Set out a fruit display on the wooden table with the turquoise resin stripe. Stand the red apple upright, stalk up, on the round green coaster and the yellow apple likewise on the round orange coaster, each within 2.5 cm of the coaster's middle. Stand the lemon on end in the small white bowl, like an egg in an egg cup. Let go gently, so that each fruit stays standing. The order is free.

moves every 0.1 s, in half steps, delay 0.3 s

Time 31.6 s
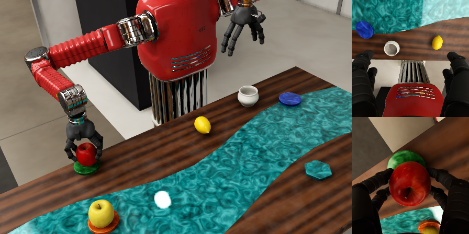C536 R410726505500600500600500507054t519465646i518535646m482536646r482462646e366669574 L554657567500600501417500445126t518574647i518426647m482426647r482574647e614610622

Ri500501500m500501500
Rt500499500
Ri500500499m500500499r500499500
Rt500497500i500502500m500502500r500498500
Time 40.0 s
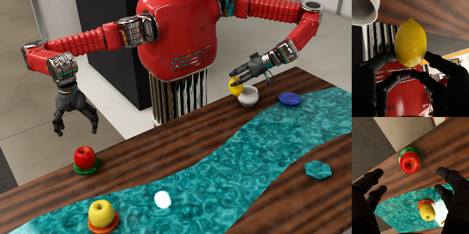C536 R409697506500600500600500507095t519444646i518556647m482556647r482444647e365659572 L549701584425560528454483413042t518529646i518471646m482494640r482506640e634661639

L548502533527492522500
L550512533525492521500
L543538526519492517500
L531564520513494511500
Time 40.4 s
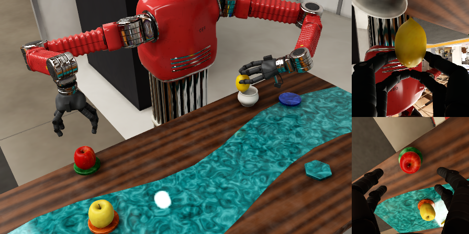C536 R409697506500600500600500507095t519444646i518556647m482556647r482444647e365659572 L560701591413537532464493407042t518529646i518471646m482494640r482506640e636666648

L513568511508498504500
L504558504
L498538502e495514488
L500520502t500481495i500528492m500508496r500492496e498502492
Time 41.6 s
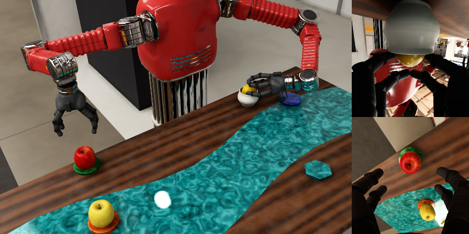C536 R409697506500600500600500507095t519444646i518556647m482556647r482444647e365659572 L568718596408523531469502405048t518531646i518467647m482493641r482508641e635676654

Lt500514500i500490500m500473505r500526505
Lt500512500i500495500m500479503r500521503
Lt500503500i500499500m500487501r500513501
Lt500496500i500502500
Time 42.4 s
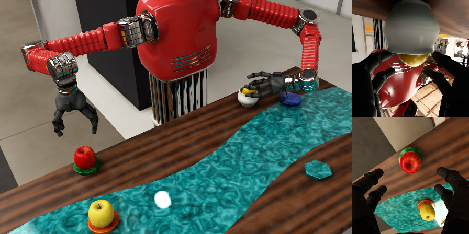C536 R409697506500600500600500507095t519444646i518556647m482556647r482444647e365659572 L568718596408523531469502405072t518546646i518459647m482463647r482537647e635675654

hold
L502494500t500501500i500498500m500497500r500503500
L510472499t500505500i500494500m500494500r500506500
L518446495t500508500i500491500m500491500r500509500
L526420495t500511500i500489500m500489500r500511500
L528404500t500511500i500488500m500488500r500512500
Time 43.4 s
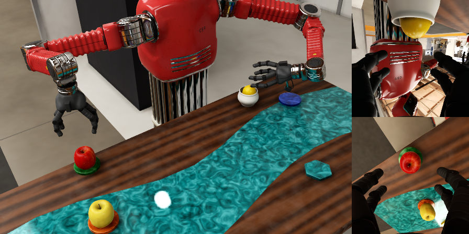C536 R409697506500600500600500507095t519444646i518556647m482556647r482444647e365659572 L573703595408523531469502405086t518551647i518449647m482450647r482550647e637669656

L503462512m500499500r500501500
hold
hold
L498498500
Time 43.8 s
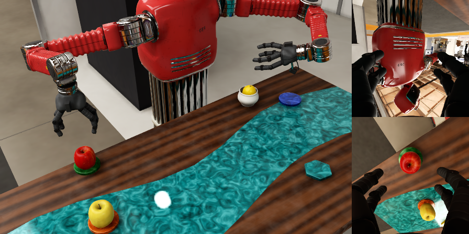C536 R409697506500600500600500507095t519444646i518556647m482556647r482444647e365659572 L576686598408524531469502405095t518556647i518445647m482445647r482555647e638662661

hold
hold
hold
hold
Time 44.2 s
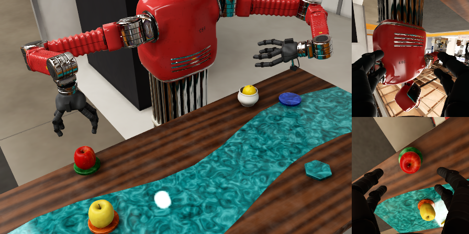C536 R409697506500600500600500507095t519444646i518556647m482556647r482444647e365659572 L576683599408523531469502405095t518556647i518445647m482444647r482556647e638661662

hold
hold
hold
hold
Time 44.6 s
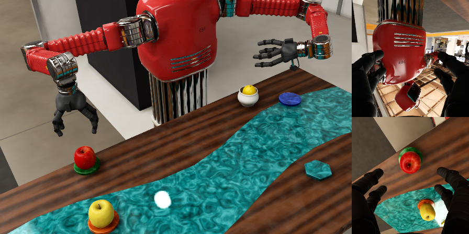C536 R409697506500600500600500507095t519444646i518556647m482556647r482444647e365659572 L576683599408523531469502405095t518556647i518445647m482444647r482556647e638661662

hold
hold
hold
hold
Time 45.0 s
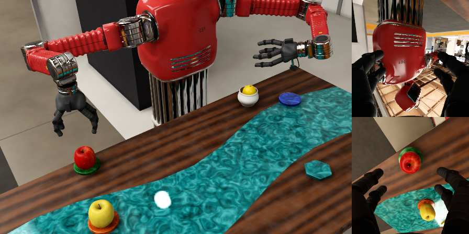C536 R409697506500600500600500507095t519444646i518556647m482556647r482444647e365659572 L576683599408523531469502405095t518556647i518445647m482444647r482556647e638661662

done
